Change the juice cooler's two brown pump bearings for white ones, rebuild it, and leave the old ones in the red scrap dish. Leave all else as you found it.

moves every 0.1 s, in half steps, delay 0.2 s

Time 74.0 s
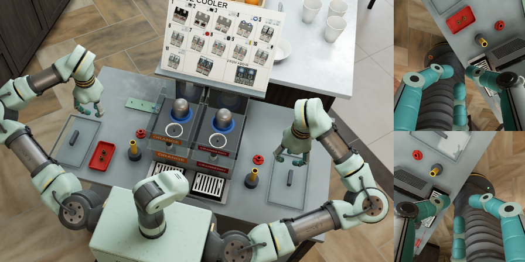C558 R583782401501600500475500403031t500477647i520512647m479512647e619751348 L424783443500600500526500597020t500518647i516491647m484491647e366746411

B492533453
B491541441
B489548432
L497498500 B489553426
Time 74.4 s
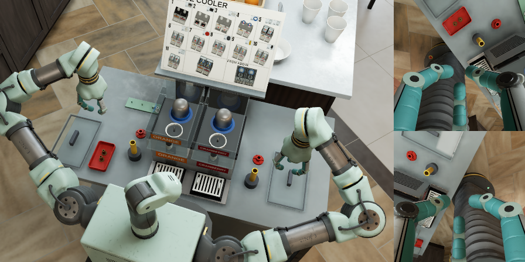C558 R582783394500600500468500405031t500477647i520512647m479512647e612751337 L426782447499600500532500595020t500518647i516491647m484491647e364746421

B489555422
B489556421
B489554423
B489551428
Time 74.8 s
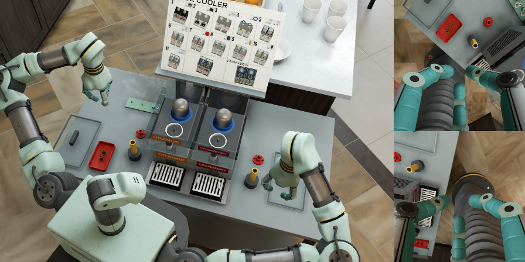C558 R570782372500600500448500415031t500477647i520512647m479512647e590751311 L430782458500600500553500585020t500518647i516491647m484491647e365746444

B490545436
B492538446
B494529458
B495519471
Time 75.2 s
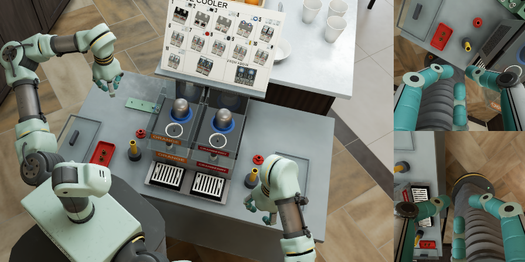C558 R555782355501600500431500427031t500477647i520512647m479512647e563751290 L436783467500600500569500572020t500518647i516491647m484491647e370746467

B497509486
hold
hold
hold
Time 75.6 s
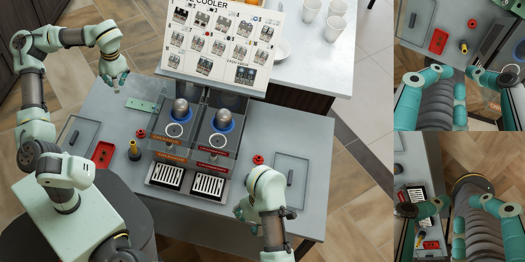C558 R549782348501600499425500434031t500477647i520512647m479512647e550751283 L440783471500600500575500566020t500518647i516491647m484491647e375746477

hold
hold
L492514513500506497500t500499500i499500500m501500500
L492532526502514493500
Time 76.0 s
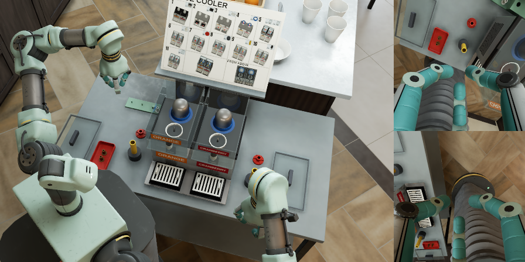C558 R549782347500600500425500434031t500477647i520512647m479512647e550751283 L441782470500600500575500566020t500518647i516491647m484491647e374746477

L489558546503524488500
L485578564504532485500
L481594579504538482500
L477602587505540479500
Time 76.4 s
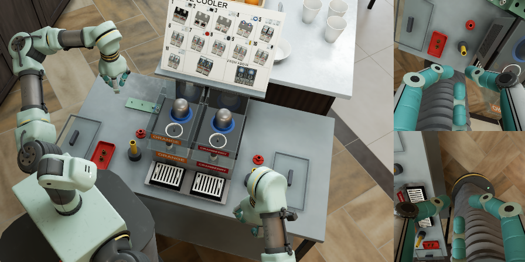C558 R549782348500600500425500434031t500477647i520512647m479512647e550751283 L440786474502600501579498562019t500517647i515491647m485491647e372749477

L477608589506542478500
L477608589506542478500
L477608589506544478500
L478608588506544478500
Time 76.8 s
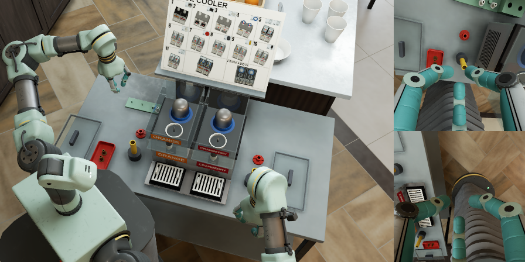C558 R549782348500600500425500434031t500477647i520512647m479512647e550751283 L438801486512599501589489544019t500517647i515491647m485491647e363759476

L480608590506544478500
L478608591506542478500
L478608591506542478500
L478608591508542477500
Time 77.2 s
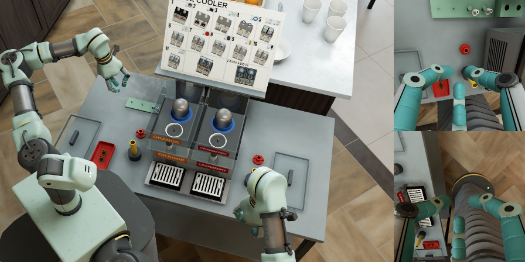C558 R549782348500600500425500434031t500477647i520512647m479512647e550751283 L435818500523597499595478522019t500517647i515491647m485491647e356767474

L480608590508544477500
L478610588508544477500
L480614580507542480500
L482620570507538480500
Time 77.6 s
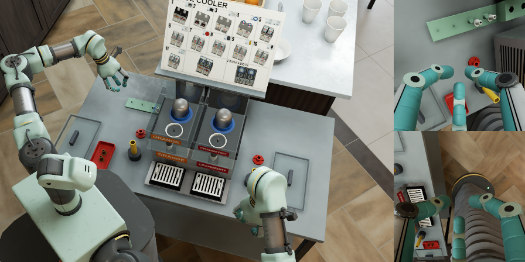C558 R549782348500600500425500434031t500477647i520512647m479512647e550751283 L433835514534594494594466500019t500517647i515491647m485491647e357773475

L487624552506526485500
L492624536
L494608519
L496584508
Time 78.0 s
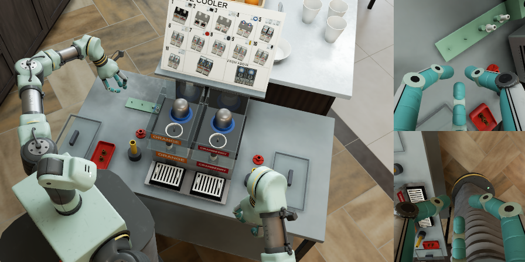C558 R549782348500600500425500434031t500477647i520512647m479512647e550751283 L431853526542590489588457480019t500517647i515491647m485491647e365780478

L498552501
hold
hold
hold
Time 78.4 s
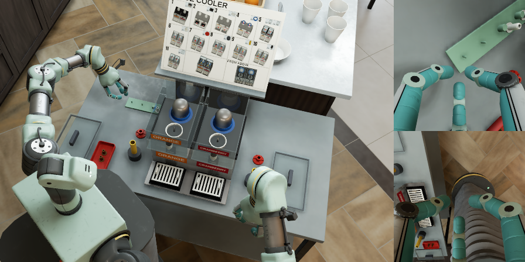C558 R549782348500600499425500434031t500477647i520512647m479512647e550751283 L430868528543590489587456478019t500517647i515491647m485491647e372789478

hold
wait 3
L499496496e508494504
hold
hold
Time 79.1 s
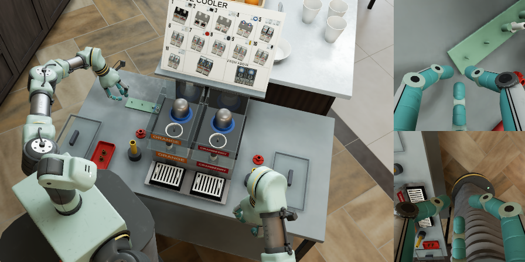C558 R549782348500600500425500434031t500477647i520512647m479512647e550751283 L430870528543590489587456478019t500517647i515491647m485491647e372789478

L500496497
hold
hold
L515504494500502500500
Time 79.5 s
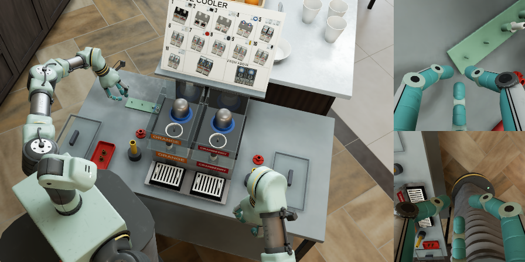C558 R549782348500600499425500434031t500477647i520512647m479512647e550751283 L430870528543590489587456478019t500517647i515491647m485491647e372788478

L531512492501502502500
L542524489
L542532489
L533536491
L524534492
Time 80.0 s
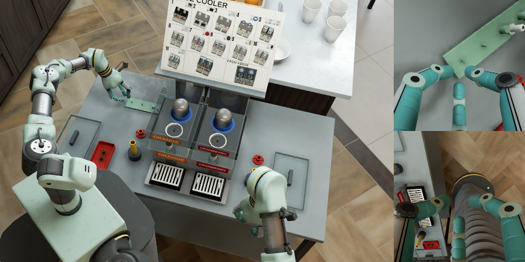C558 R549782348500600500425500434031t500477647i520512647m479512647e550751283 L434871528542590489587456477019t500517647i515491647m485491647e375789479

L512524493
hold
L502502496
hold
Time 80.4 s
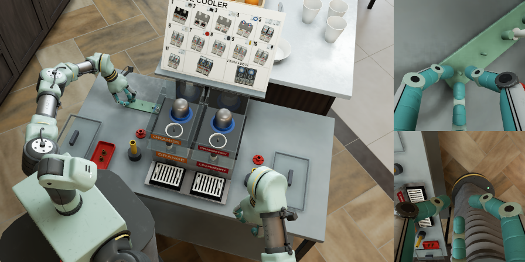C558 R549782348500600499425500434031t500477647i520512647m479512647e550751283 L438877527542590489587456477019t500517647i515491647m485491647e380793479

hold
hold
L496482498500502500500
L493468500
L498474501499504498500
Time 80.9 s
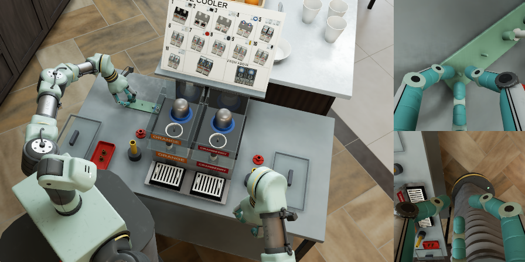C558 R549782348500600500425500434031t500477647i520512647m479512647e550751283 L438877527542590489587456477017t500517647i514492646m486492646e380793479

L506492501
L510514497
L514524495
L509520496
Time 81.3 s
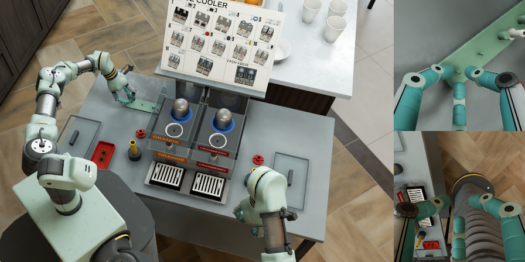C558 R549782348500600499425500434031t500477647i520512647m479512647e550751283 L438874527542590488586456476018t500517647i515491647m485491646e379792479

hold
hold
hold
L502504496
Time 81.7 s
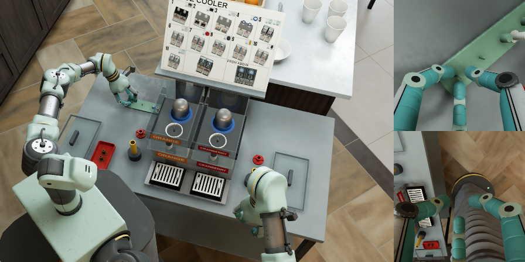C558 R549782348500600500425500434031t500477647i520512647m479512647e550751283 L440877527543590488586456476017t500517647i514492646m486492646e382794479

hold
Lt500495500i497500501m503500501
Li497501501m503501501
Lt500495500i497501501m503501501
Lt500495500i496501501m504501501
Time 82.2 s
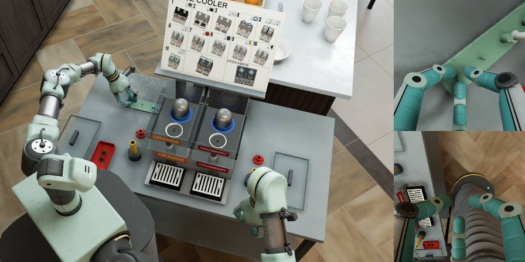C558 R549782348500600500425500434031t500477647i520512647m479512647e550751283 L440877527543590488586456476013t500515647i512494646m487494646e382794479

Lt500495500i496501501m500498501
Lt500495499i496501500m499498500
Lt500495500i495502500
Lt500497498i497501498m504501498
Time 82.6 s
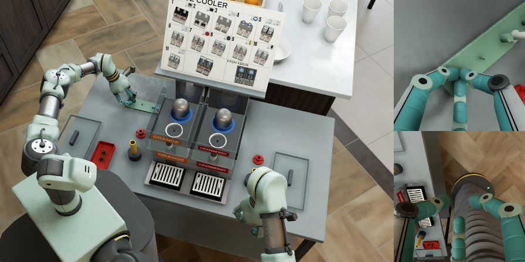C558 R549782348500600500425500434031t500477647i520512647m479512647e550751283 L440877527542590488586456476003t500509647i508496647m490495646e382794479

Lt500495497i493503496m510504496
Lt500492494i489505492m515507493
L496500495i489505493m513506494
L488500494500498500500
L474498492500496500500t500492496
L457498489500494500500i489503494
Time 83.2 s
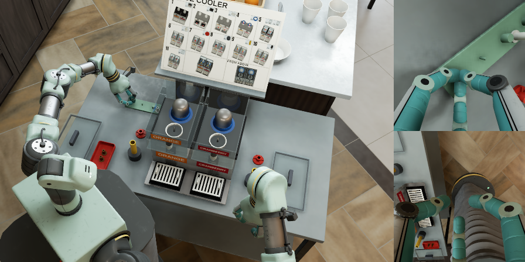C558 R549782348500600500425500434031t500477647i520512647m479512647e550751283 L440878527542590488586456476000t500507646i506498645m491496645e383794479

L440498487501492502500
L429498488501490502500
L422498488500490500500
L418498494500492500500
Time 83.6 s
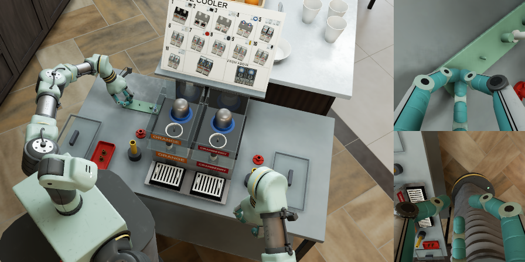C558 R549782348500600500425500434031t500477647i520512647m479512647e550751283 L436878526543590489587456478000t500507646i506498645m491497645e377793478

L418498496500494500500
L418498501
L419498505
L424498509
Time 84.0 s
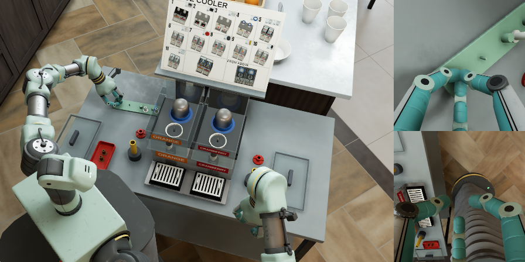C558 R549782348500600500425500434031t500477647i520512647m479512647e550751283 L424878525543590491588456482000t500507646i506498645m491497646e367791476

L431498511
L443498510
L454498509
L469498505
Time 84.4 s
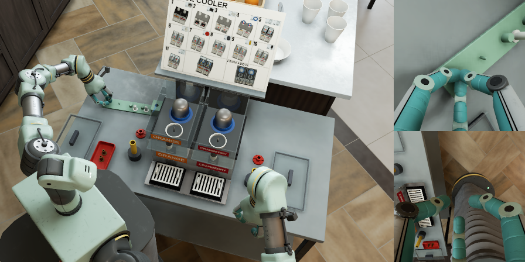C558 R549782348500600500425500434031t500477647i520512647m479512647e550751283 L412878526543590491588456482000t500507646i506498645m491497646e362791475

hold
hold
hold
hold
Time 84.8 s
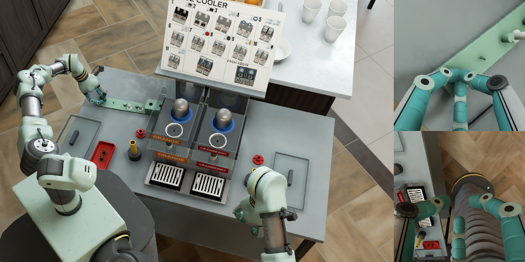C558 R549782348500600500425500434031t500477647i520512647m479512647e550751283 L406878528543590491588456482000t500507646i506498645m491497646e361791474

Lt500493497i492502496m510504496
Lt500498499i497501499m503501499
L499496498t500501500i501500500m499500500
Lt500502500i502499500m498499500
Lt500503500i503498500m497498500
Lt500504499i503497500m496497500
Lt500513499i511492500m489491500
